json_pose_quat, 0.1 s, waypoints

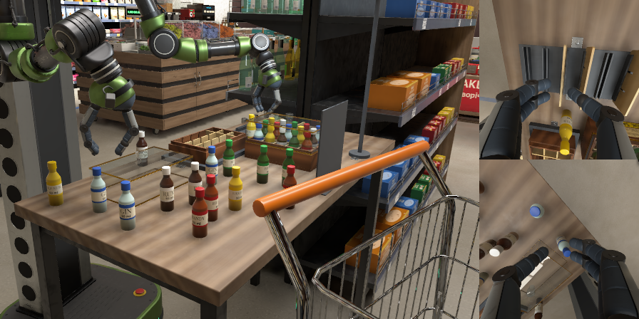R 422 -322 1004, -12 -10 -99, -76 -63 16, 32, tips 0 -25 146, 12 24 147, -12 24 147. L 501 493 940, -13 2 -99, 97 -22 -13, 25, tips 0 22 145, 12 -21 147, -12 -21 146. Base. Camera 1004 -1033 1283, -35 88 -32, 93 37 3
{"right": {"position": [0.422, -0.322, 1.004], "rotation": [0.072, 0.902, -0.424, -0.030], "gripper": 0.032, "thumb": [0.000, -0.025, 0.146], "index": [0.012, 0.024, 0.147], "middle": [-0.012, 0.024, 0.147]}, "left": {"position": [0.501, 0.493, 0.940], "rotation": [0.047, -0.779, -0.624, 0.043], "gripper": 0.025, "thumb": [0.000, 0.022, 0.145], "index": [0.012, -0.021, 0.147], "middle": [-0.012, -0.021, 0.146]}, "base": [0.000, 0.000, 0.000]}

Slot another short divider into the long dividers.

{"right": {"position": [0.423, -0.322, 1.004]}, "left": {"position": [0.502, 0.497, 0.923], "rotation": [0.047, -0.773, -0.631, 0.040], "gripper": 0.026, "middle": [-0.012, -0.022, 0.146]}, "base": [0.000, 0.000, 0.001]}
